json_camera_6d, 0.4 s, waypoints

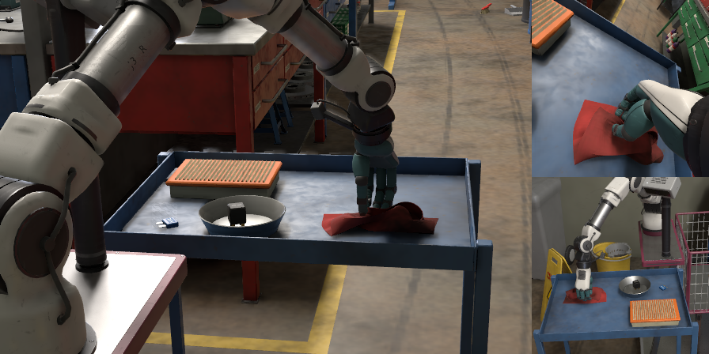R 173 53 1527, -9 99 8, 40 -3 92, 17, tips 15 32 123, 21 63 125, 4 64 125, -13 63 122. Camera 576, -3 -95 -32
{"arm": {"position": [0.173, 0.053, 1.527], "rotation": [-0.913, -0.110, 0.392, 0.398, -0.035, 0.917], "gripper": 0.017, "thumb": [0.015, 0.032, 0.123], "index": [0.021, 0.063, 0.125], "middle": [0.004, 0.064, 0.125], "ring": [-0.013, 0.063, 0.122]}}

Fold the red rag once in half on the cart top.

{"arm": {"position": [0.171, 0.060, 1.529], "rotation": [-0.914, -0.107, 0.391, 0.405, -0.292, 0.866], "gripper": 0.019, "thumb": [0.016, 0.029, 0.124], "index": [0.021, 0.063, 0.125], "middle": [0.004, 0.064, 0.126], "ring": [-0.013, 0.065, 0.122]}}
